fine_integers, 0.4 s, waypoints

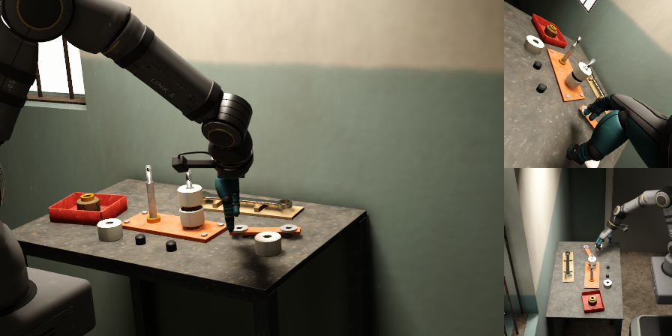R 436 -172 868, 0 0 -100, 87 49 0, 55, tips 13 5 105, 21 73 105, 6 73 105. Base. Camera -609 -860 1319, 82 50 -28, 51 -86 -6
43641,-17185,86784,15829,27077,5,5528,1252,525,10453,2051,7296,10549,576,7330,10515,0,0,0

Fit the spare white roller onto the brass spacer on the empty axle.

44267,-18095,86740,15825,27078,1,5613,1267,445,10450,2048,7317,10548,572,7350,10517,-9,-2,0
